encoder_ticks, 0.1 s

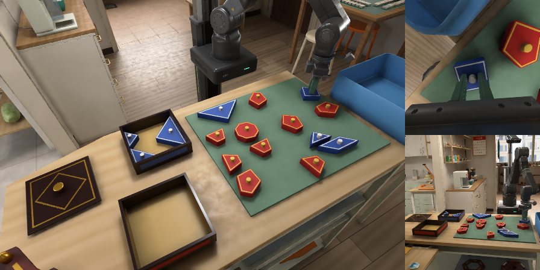R joints -22 42 92 0 46 -28, 530 116 46, 0 0 -100, 77 -64 0, 20. Torso joints 473. Base. Camera 1046 -599 616, -64 28 -72, 45 89 -6
1802,2530,3089,2046,2569,1727,20,473,0,0,2048

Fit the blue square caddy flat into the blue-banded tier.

1802,2530,3089,2046,2569,1728,0,473,0,0,2048
